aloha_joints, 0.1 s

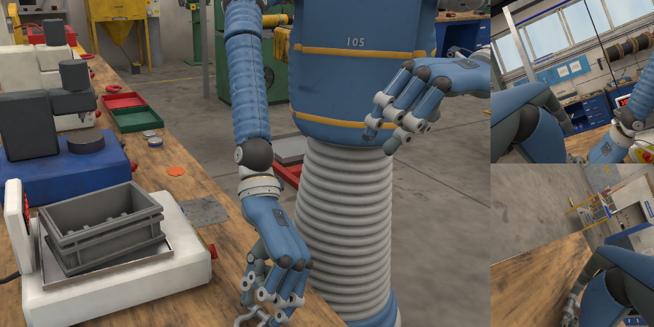R joints 91 -3 20 53 -51 3 -22, 916 -58 30, 40 -23 -89, 50 87 0, 32, tips 27 35 198, 27 116 200, 11 70 113, -18 65 100. L joints 130 23 12 106 -70 39 26, 761 129 366, 29 -51 -81, -70 46 -54, 32, tips 27 -34 198, 27 -115 200, 10 -70 119, -19 -65 106. Torso joints 490. Camera 1566 137 662, -86 -30 -42, -33 94 0
[2.274, 0.409, 0.206, 1.848, -1.213, 0.687, 0.454, 0.21, 0.027, -0.034, 0.198, 0.027, -0.115, 0.200, 0.010, -0.070, 0.119, -0.019, -0.065, 0.106, 1.592, -0.059, 0.344, 0.922, -0.885, 0.056, -0.380, 0.21, 0.027, 0.035, 0.198, 0.027, 0.116, 0.200, 0.011, 0.070, 0.113, -0.018, 0.065, 0.100, 0.490]

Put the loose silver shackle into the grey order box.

[2.275, 0.409, 0.206, 1.850, -1.212, 0.687, 0.452, 0.21, 0.027, -0.035, 0.198, 0.027, -0.114, 0.200, 0.011, -0.070, 0.120, -0.019, -0.065, 0.106, 1.654, -0.064, 0.323, 0.980, -0.866, 0.061, -0.365, 0.11, 0.029, 0.069, 0.190, 0.032, 0.082, 0.192, 0.011, 0.070, 0.108, -0.018, 0.066, 0.096, 0.490]
